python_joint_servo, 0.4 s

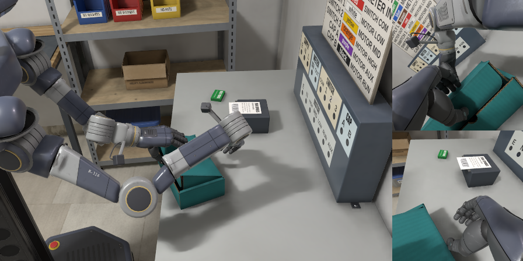R joints 22 64 -42 52 75 -88 -14, 595 -114 864, -41 29 -87, 75 65 -14, 39, tips 14 19 125, 21 73 125, 4 73 125, -12 74 122, -27 76 109. L joints -34 43 -41 91 -30 -97 51, 454 -157 907, 43 4 -90, -89 16 -42, 43, tips 15 -19 124, 21 -78 125, 4 -77 126, -13 -78 121, -27 -80 109. Torso joints 486. Base. Camera 310 -941 1614, 21 77 -61, 95 -29 -4
right.servo_j([0.389, 1.124, -0.741, 0.900, 1.304, -1.531, -0.250])
right.gripper.move(0.039)
right.move_thumb(0.014, 0.019, 0.125)
right.move_index(0.021, 0.073, 0.125)
right.move_middle(0.004, 0.073, 0.125)
right.move_ring(-0.012, 0.074, 0.122)
right.move_little(-0.027, 0.076, 0.109)
left.servo_j([-0.587, 0.748, -0.719, 1.587, -0.523, -1.688, 0.888])
left.gripper.move(0.043)
left.move_thumb(0.015, -0.019, 0.124)
left.move_index(0.021, -0.078, 0.125)
left.move_middle(0.004, -0.077, 0.126)
left.move_ring(-0.013, -0.078, 0.121)
left.move_little(-0.027, -0.080, 0.109)
torso.move(0.486)
base.move(0.000, 0.000, 0.000)

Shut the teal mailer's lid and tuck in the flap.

right.servo_j([0.391, 1.123, -0.741, 0.904, 1.304, -1.534, -0.245])
right.gripper.move(0.045)
right.move_thumb(0.017, 0.013, 0.125)
left.servo_j([-0.590, 0.759, -0.664, 1.596, -0.388, -1.749, 0.867])
left.gripper.move(0.031)
left.move_thumb(0.015, -0.020, 0.124)
left.move_index(0.021, -0.075, 0.125)
left.move_middle(0.004, -0.077, 0.125)
